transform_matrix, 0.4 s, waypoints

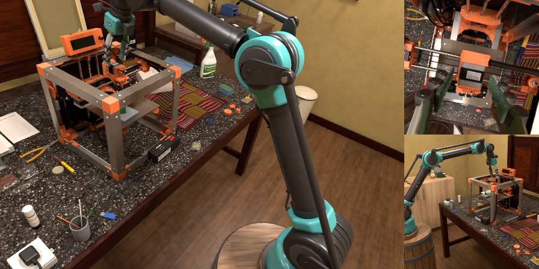R 845 486 380, 18 20 -96, 75 -66 0, 58. Camera -50 359 778, 75 -19 -63, -15 -98 12
matrix: 0.632 0.754 0.180 0.845 0.727 -0.657 0.201 0.486 0.270 0.004 -0.963 0.380; gripper: 0.058

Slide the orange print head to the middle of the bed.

matrix: 0.631 0.754 0.182 0.829 0.725 -0.657 0.206 0.467 0.275 0.002 -0.962 0.446; gripper: 0.105
